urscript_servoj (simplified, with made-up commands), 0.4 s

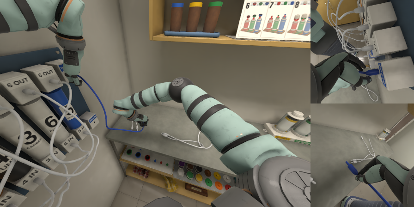R joints 95 28 -106 74 -124 116 -47, 501 -142 1017, 12 1 -99, -30 -95 -5, 0, tips 13 34 105, 14 45 106, 6 38 53. L joints 128 33 -100 60 -104 121 0, 541 77 1353, 72 10 -69, 69 -23 69, 26, tips 13 -20 104, 18 -59 105, 3 -59 105. Torso joints 364. Base. Head -24 36. Camera 89 -36 1509, 72 -33 -61, -41 -91 1
right: servoj([1.6665, 0.4849, -1.8433, 1.2936, -2.1653, 2.0195, -0.8213])
right: rq_move(255)
right: set_thumb([0.013, 0.034, 0.105])
right: set_index([0.014, 0.045, 0.106])
right: set_middle([0.006, 0.038, 0.053])
left: servoj([2.2416, 0.5674, -1.7457, 1.0538, -1.8166, 2.1130, -0.0039])
left: rq_move(171)
left: set_thumb([0.013, -0.020, 0.104])
left: set_index([0.018, -0.059, 0.105])
left: set_middle([0.003, -0.059, 0.105])
set_torso([0.364])
set_base([0.000, 0.000, 0.0000])
set_head([-0.4194, 0.6266])

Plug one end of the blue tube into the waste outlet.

right: servoj([1.6305, 0.4877, -1.8181, 1.3237, -2.2076, 2.0110, -0.7815])
right: set_thumb([0.014, 0.049, 0.100])
right: set_index([0.017, 0.028, 0.099])
right: set_middle([0.006, 0.038, 0.052])
left: servoj([2.3241, 0.5548, -1.7737, 1.0137, -1.7642, 2.2781, -0.0888])
left: rq_move(173)
left: set_middle([0.003, -0.060, 0.105])
set_base([0.000, 0.000, 0.0005])
